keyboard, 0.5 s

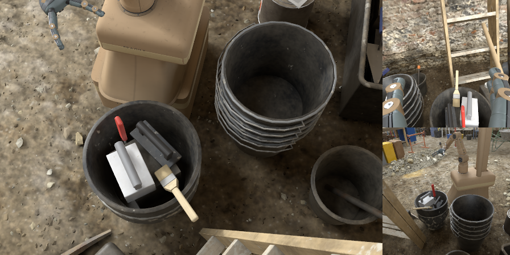R -280 1033 674, 66 14 -74, -75 8 -65, 106, tips 0 -63 122, 10 62 123, -10 62 123. Camera 1817, -1 93 37, 100 1 0

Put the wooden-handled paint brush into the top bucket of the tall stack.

> f20
